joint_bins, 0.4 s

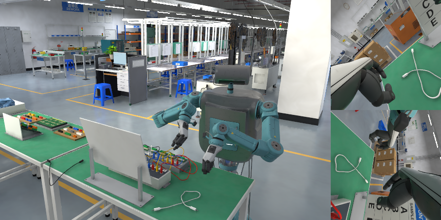R joints 77 24 -58 112 33 -95 8, 558 -97 258, 41 -40 -82, 70 71 0, 14, tips 15 26 125, 15 67 126, 6 43 74. L joints 69 22 -54 100 31 -98 57, 572 108 176, -1 0 -100, -100 -7 1, 10, tips 18 -29 107, 18 -65 108, 6 -43 74. Torso joints 290. Base. Camera 1626 588 832, -79 -55 -28, -57 82 1

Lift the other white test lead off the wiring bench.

130 130 131 118 132 135 120 37 128 128 128 128 128 128 128 128 128 115 109 123 61 108 185 110 28 128 128 128 128 128 128 128 128 128 127 128 128 128
